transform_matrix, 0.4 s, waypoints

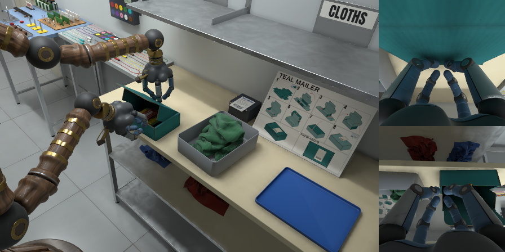R 599 -157 991, 71 -1 -71, 52 69 50, 19, tips 0 -19 178, 20 0 178, 1 19 179, -19 -1 179. L 824 -59 984, 9 0 -100, -69 73 -6, 20, tips 0 21 179, 22 0 179, 0 -20 179, -19 0 179. Base. Camera -28 -890 1733, 63 48 -61, 63 -78 4
right matrix: -0.482 0.517 0.707 0.599 0.722 0.692 -0.014 -0.157 -0.496 0.504 -0.707 0.991; gripper: 0.019; thumb: 0.000 -0.019 0.178; index: 0.020 0.000 0.178; middle: 0.001 0.019 0.179; ring: -0.019 -0.001 0.179
left matrix: -0.723 -0.685 0.088 0.824 -0.688 0.726 -0.002 -0.059 -0.062 -0.063 -0.996 0.984; gripper: 0.020; thumb: 0.000 0.021 0.179; index: 0.022 0.000 0.179; middle: 0.000 -0.020 0.179; ring: -0.019 0.000 0.179
base: 0.000 0.000 0.000

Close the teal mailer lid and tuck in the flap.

right matrix: -0.537 0.577 0.615 0.586 0.723 0.691 -0.017 -0.089 -0.435 0.435 -0.788 0.983; index: 0.019 0.000 0.178; ring: -0.018 -0.001 0.178
left matrix: -0.724 -0.684 0.087 0.818 -0.687 0.726 -0.003 -0.058 -0.061 -0.062 -0.996 0.973; gripper: 0.024; thumb: 0.000 0.024 0.181; index: 0.021 0.001 0.180
